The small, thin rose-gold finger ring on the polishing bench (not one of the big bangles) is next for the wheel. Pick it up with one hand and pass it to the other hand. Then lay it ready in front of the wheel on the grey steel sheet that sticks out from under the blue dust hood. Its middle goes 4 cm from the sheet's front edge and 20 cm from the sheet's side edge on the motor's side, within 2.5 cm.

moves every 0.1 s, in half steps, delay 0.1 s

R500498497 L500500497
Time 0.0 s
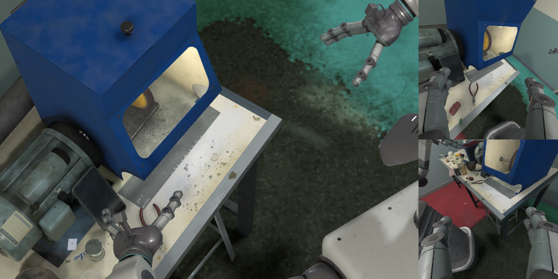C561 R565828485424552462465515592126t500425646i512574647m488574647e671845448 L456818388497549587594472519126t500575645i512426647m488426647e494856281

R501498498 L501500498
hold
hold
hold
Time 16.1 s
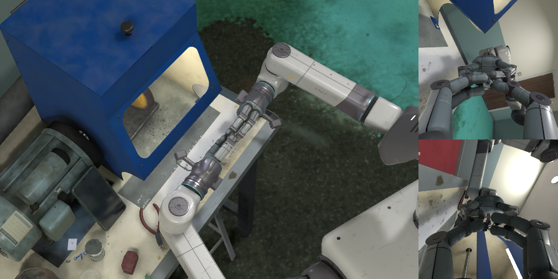C561 R500862451449492415538409486008t500485629i512512630m488510630e607848445 L500862453552508585538409486009t500516629i512492631m488487631e517875322

Ri500497499 Lt500497499i500501499m500502499
Rt500501500i500499500 Lt500496499m500503499
Rt500499500i500501500m500501500
Rt500498500m500502500 Li500502498m500503499
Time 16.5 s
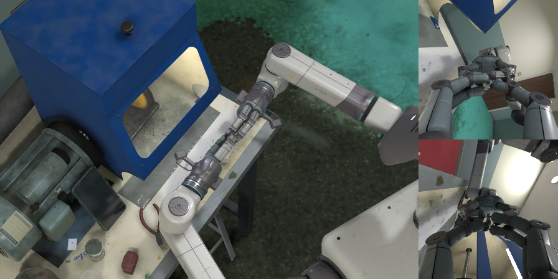C561 R500862452449492415538409486009t500485629i512513630m488509630e607848445 L500862453552508585538409486008t500515629i512492631m488488630e517875322

Rt500498500i500502500m500503500
Rt500497500i500503500m500504500
Rt500493500i500507500m500509500
Rt500491501i500510501m500512501
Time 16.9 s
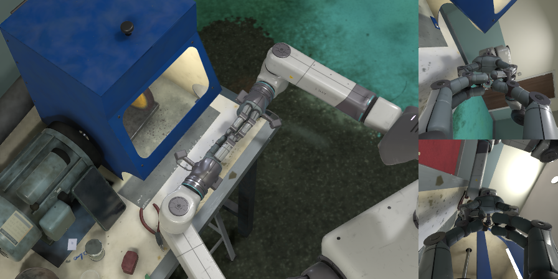C561 R500862451449492415538409486019t500480629i512516629m488516630e607848445 L501862453552508585538409486008t500515629i512492631m488488630e517875322

Rt500492501i500510501m500512501
Rt500496501i500508501m500509501 Li500503499
Rt500501500m500506501
R503496500t500503500i500503501
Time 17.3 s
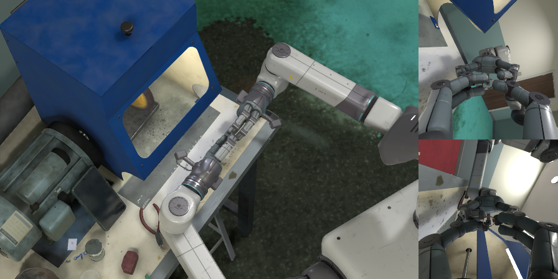C561 R500862451449491415538409486032t500475630i512524630m488525630e607848445 L501862453552508585538409486008t500515629i512492631m488488630e517875322

R507498505m500501501 Li500502499
R509500511i500499501m500498500 L494498491500498503500
R513500517i500497500m500496500 L486500485502498504500
R516494519i500496500m500496500 L480502483503494512500
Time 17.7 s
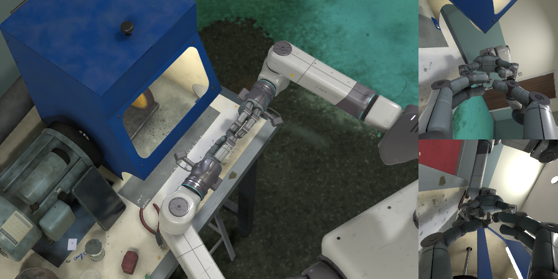C561 R501862454449491415538409486029t500477629i512524631m488524631e607847446 L499862451551509586540409486008t500515630i512492631m488488630e517875321

R521488522m500497500 L479504488505490521500m500502499
R530484524 L479506492506488529500
R536480526 L479508495506486533500
R541478525 L480508498504484535500
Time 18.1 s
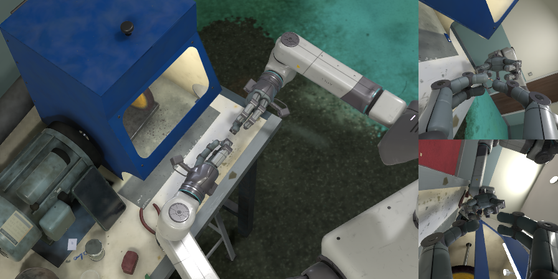C561 R507860460449492415538409486027t500478630i512521631m488522631e611847448 L495864450541515590558420487008t500515630i512492631m488488630e517875317

R541478525 L481508499504486535500e505500496
R539478521 L481508499504488535500
R537480517 L482510502503488537500
R529484511 L483510500500488534500
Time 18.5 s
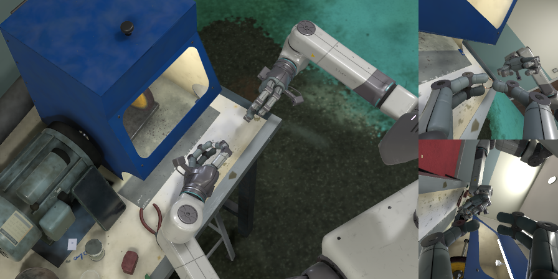C561 R516856466449492415538409486026t500478630i512521631m488522631e617847450 L490866451527522594579439492008t500515630i512492631m488488630e518874314

R523486509 L481510499500488534500
R518488506e506488512 L481508499499490536500
R513490502e503488512 L480510500498490538500
R506494499 L482510502496490536500
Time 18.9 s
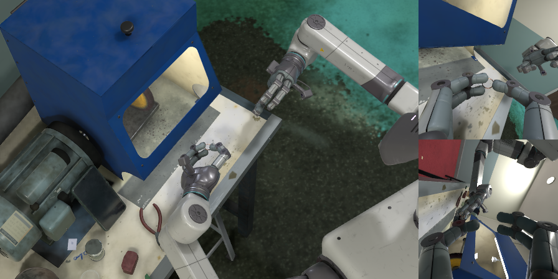C561 R520853468449492415538409486026t500478630i512521631m488522631e621847452 L485869451510529595594465501008t500515630i512492631m488488630e516874311

L480512500494490535500e497502508
L480510500494492535500e497502510
L480510500494492535500e497502510
L479510502492492536500e498502513
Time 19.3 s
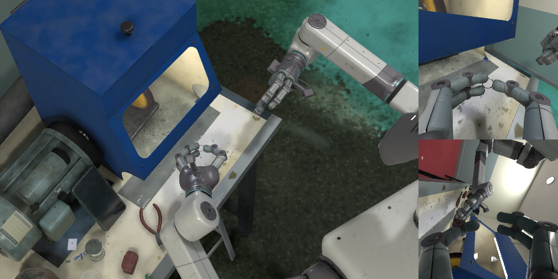C561 R520853468449492415538409486026t500478630i512521631m488522631e621847452 L481872452495535594599492508008t500515630i512492631m488488630e516874310

L478514504490492535500e499502519
L477514505490494535500e499502522
L475518507489494532500e499504526
L473518513490494527500
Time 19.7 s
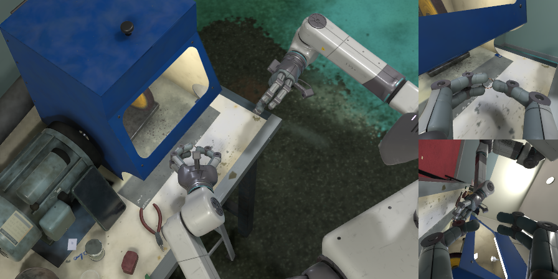C561 R520853468449492415538409486026t500478630i512521631m488522631e621847452 L476875454483539591598515512008t500515630i512492631m488488630e516874312

L473522517492496521500
R501496498 L475522524495498511500
L477524528
L483522527
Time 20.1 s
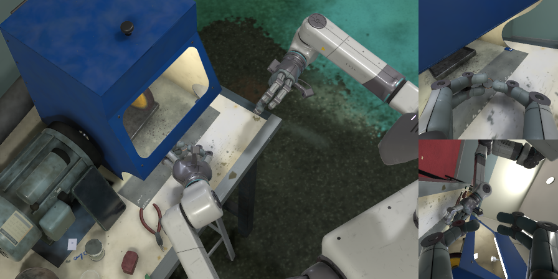C561 R520853468449492415538409486026t500478630i512521631m488522631e621847452 L470880459477541588596525513008t500515630i512492631m488488630e513874318

L489516522
R501498496 L493510517
L495508511
L498502503502500501500
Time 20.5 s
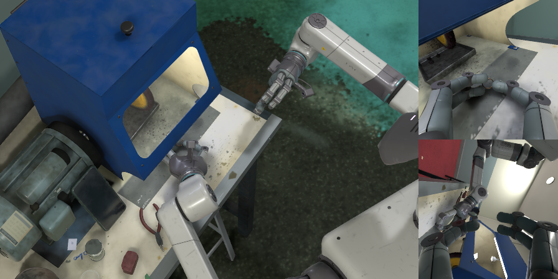C561 R520853468449492415538409486026t500478630i512521631m488522631e621847452 L468883463478541588596525513008t500515630i512492631m488488630e511874321

L500500500
hold
Lt500496497
Lt500497498
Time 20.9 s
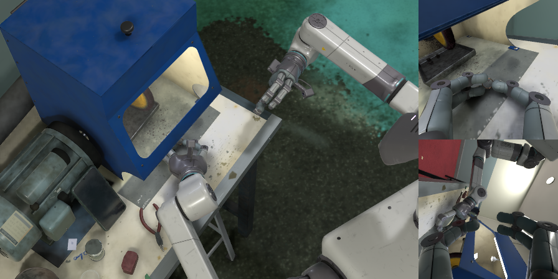C561 R520853468449492415538409486026t500478630i512521631m488522631e621847452 L468883464477541589596525513008t500515630i512492631m488487631e510874322

Lt500499500i500501500m500501500
Lt500501500i500499500m500499500
Lt500502500
Lt500503500i500498500m500498500
